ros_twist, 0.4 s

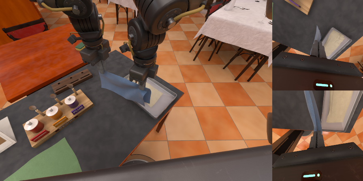R 403 -67 242, 0 0 -100, 83 -56 0, 2. L 514 94 242, 0 0 -100, 83 -56 0, 2. Base. Head -7 53. Camera 125 -9 586, 60 -7 -80, -12 -99 0

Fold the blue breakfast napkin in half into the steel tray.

right_twist: {linear: {x: 0.000, y: 0.000, z: 0.000}, angular: {x: 0.00, y: 0.00, z: 0.00}}
right_gripper: {position: 0.003}
left_twist: {linear: {x: 0.000, y: 0.000, z: 0.000}, angular: {x: 0.00, y: 0.00, z: 0.00}}
left_gripper: {position: 0.003}
cmd_vel: {linear: {x: 0.000, y: 0.000}, angular: {z: -0.493}}
head: {pan: 0.00, tilt: 0.00}
